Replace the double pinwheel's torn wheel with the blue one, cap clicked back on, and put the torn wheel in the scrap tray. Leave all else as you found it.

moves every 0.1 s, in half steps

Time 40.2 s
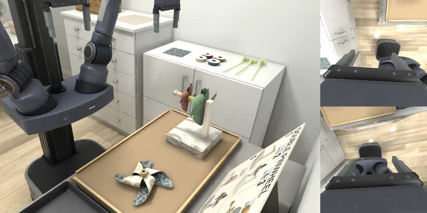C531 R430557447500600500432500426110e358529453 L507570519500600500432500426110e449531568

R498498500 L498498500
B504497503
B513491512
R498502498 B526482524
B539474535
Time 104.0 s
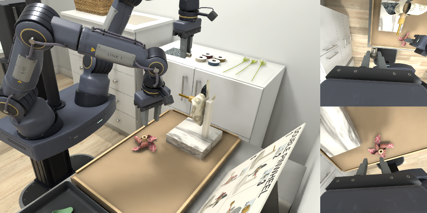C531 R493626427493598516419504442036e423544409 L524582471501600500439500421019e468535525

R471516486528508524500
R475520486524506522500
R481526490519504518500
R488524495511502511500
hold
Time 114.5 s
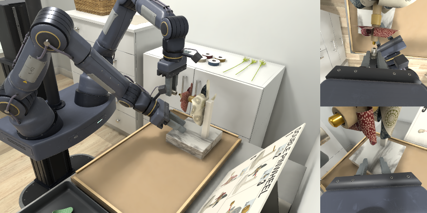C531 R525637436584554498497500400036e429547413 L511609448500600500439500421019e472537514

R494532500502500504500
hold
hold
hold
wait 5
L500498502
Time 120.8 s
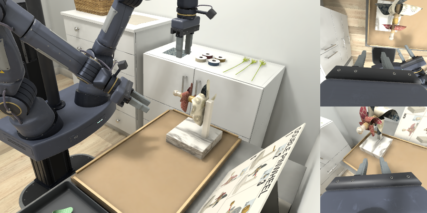C531 R492617437583555498497500400036e392530413 L521579466500600500439500421044e469535522

hold
L498500500
hold
hold
hold
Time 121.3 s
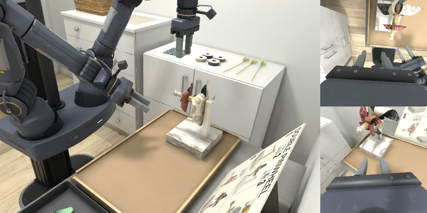C531 R492617437583555498497500400036e392530413 L521579466500600500439500421044e469535522

hold
hold
hold
hold
hold
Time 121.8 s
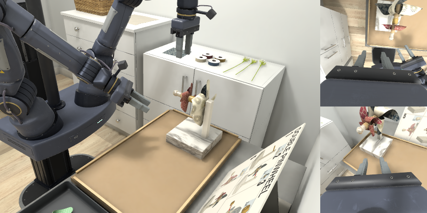C531 R492617437583555498497500400036e392530413 L521579466500600500439500421044e469535522

done
